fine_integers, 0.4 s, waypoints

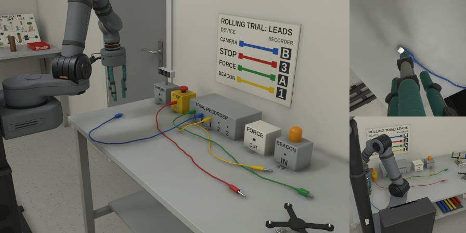R 448 108 99, 5 1 -100, 21 -98 0, 39. Base. Camera -224 -1255 604, 54 76 -37, 82 -58 0
44822,10769,9948,-31173,-3241,-734,3915,0,0,0

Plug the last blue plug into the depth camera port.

43310,9884,2987,-31190,-3110,-732,3916,-2,67,0
